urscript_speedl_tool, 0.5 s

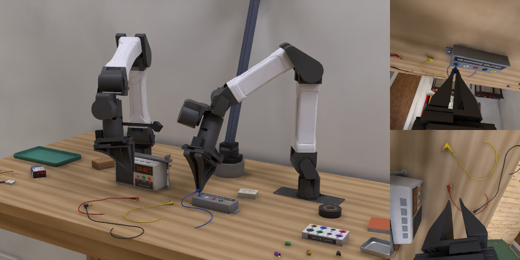R -180 544 1740, 6 98 -19, -15 -18 -97, 21. L 14 586 1703, -30 82 -49, 85 0 -53, 7. Camera 1438, 0 24 97, 100 0 0

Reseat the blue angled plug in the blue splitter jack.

speedl(in_tool([0.000, 0.000, 0.000, 0.00, 0.00, 0.00]), a=5) # right
rq_move(185) # right
speedl(in_tool([0.008, 0.000, 0.012, 0.00, 0.00, 0.01]), a=5) # left
rq_move(255) # left
